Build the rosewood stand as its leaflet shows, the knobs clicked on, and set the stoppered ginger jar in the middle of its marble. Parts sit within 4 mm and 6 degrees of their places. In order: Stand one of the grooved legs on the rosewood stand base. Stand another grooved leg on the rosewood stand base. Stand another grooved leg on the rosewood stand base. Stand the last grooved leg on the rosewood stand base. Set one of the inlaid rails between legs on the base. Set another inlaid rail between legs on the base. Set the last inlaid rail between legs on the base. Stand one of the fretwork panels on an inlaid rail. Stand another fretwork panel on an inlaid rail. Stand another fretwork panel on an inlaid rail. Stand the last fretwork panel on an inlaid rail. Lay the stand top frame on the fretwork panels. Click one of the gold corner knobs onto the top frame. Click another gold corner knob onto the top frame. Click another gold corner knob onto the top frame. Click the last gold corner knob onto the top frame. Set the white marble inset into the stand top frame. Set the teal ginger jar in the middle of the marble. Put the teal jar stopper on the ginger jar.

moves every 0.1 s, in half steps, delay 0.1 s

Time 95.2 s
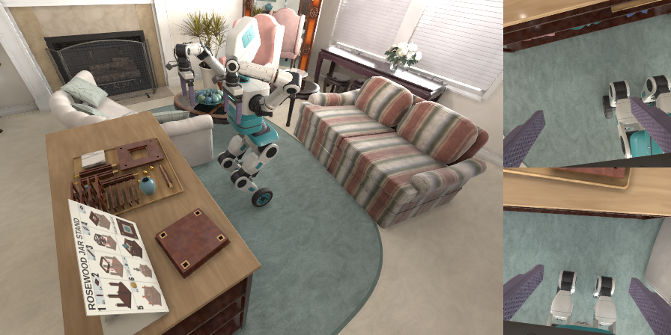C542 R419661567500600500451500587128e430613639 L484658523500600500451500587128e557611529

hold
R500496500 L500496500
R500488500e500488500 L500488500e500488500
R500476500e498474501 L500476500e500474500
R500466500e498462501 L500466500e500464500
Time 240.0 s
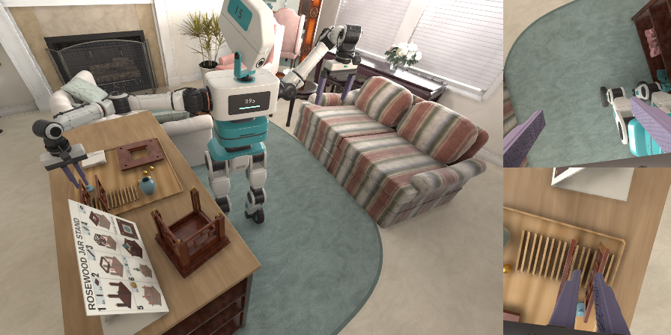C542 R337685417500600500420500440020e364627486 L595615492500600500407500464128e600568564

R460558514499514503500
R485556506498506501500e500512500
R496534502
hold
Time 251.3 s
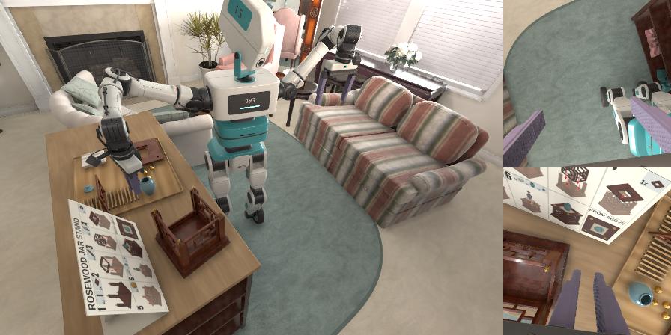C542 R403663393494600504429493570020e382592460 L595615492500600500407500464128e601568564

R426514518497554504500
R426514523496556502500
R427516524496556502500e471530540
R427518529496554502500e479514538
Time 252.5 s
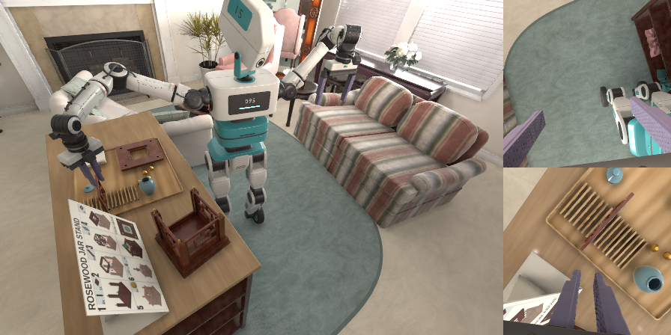C542 R356676414498600502548499588020e370597485 L595615492500600500407500464128e601568564

R443528550497554499500
R445534551497552499500
R456554545500546500500
R469572536500534500500
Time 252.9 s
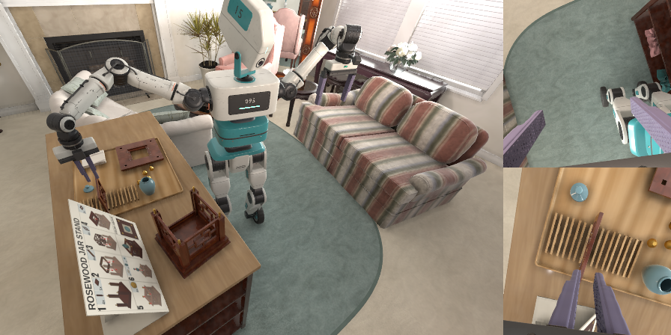C542 R344683425500600500580500560020e370594491 L595615492500600500407500464128e600568564

R483574520500518500500
R494564505
R498538501
hold
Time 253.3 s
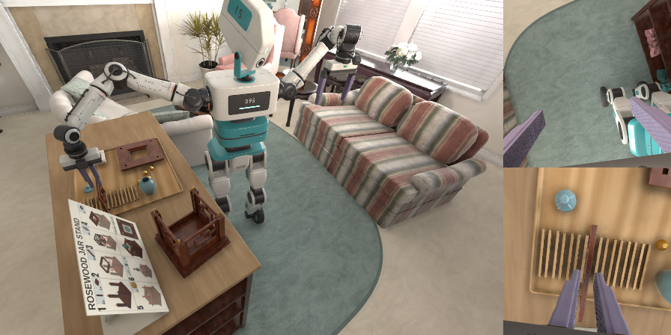C542 R341698428501600501586499550020e368598491 L595615492500600500407500464128e600568564

hold
hold
R500516500
R500534500
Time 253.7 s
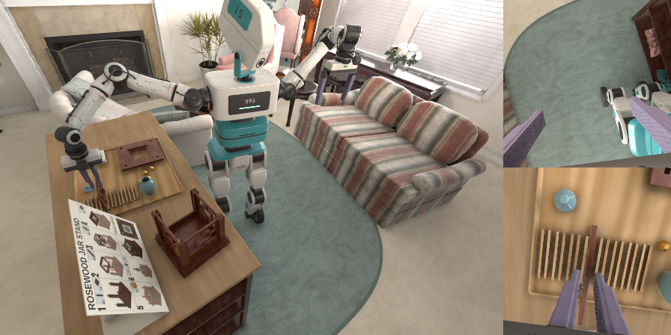C542 R341699428500600500586500550020e368599490 L595615492500600500407500464128e600568564

R500540500
R500534500
R500520500
hold
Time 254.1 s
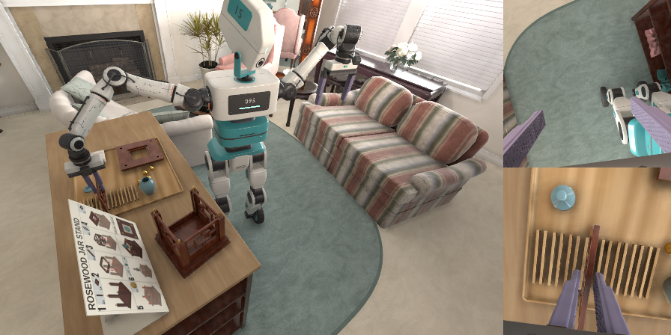C542 R341707429500600501586499550020e368602488 L595615492500600500407500464128e600568564

hold
R500500500498502501480
hold
R500500500500500500500
